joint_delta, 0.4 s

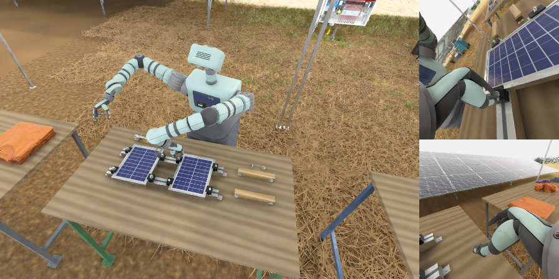R joints 121 119 -119 112 -112 32 -101, 517 -473 190, 49 50 -71, 71 -70 -1, 35, tips 13 7 105, 13 71 105, 5 36 62. L joints 116 13 -110 57 -98 135 -40, 474 13 76, -4 3 -100, 69 -73 -5, 2, tips 14 -29 104, 13 -49 105, 6 -37 53. Torso joints 204. Base. Camera 1089 499 966, -65 -31 -70, -46 89 3

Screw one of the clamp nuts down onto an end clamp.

R500499500500499501501501i500500500m500500500 L571521485705404340344498t500486496i502513495m500500500 B500500500
